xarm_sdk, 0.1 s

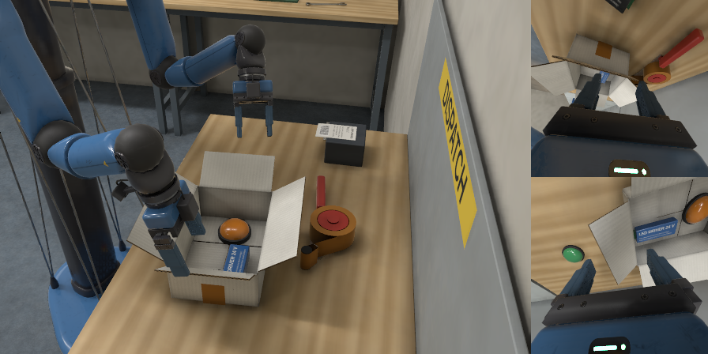R 626 -278 193, 22 13 -97, -37 93 4, 92. L 509 121 195, 34 -46 -82, 81 59 0, 62. Base. Camera 1090 -761 837, -43 68 -59, 85 53 0
right.set_servo_cartesian([625.7, -277.9, 193.4, 177.6, 14.6, -159.0])
right.set_gripper_position(829)
left.set_servo_cartesian([508.6, 120.9, 195.0, 179.9, 35.3, 126.3])
left.set_gripper_position(562)
base.move(0.0, 0.0, 0.0)

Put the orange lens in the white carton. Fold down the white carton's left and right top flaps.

right.set_servo_cartesian([627.9, -288.2, 188.1, 179.8, 14.0, -155.4])
left.set_servo_cartesian([508.1, 121.3, 195.3, 179.9, 35.3, 126.3])
base.move(-0.1, 0.1, 0.0)
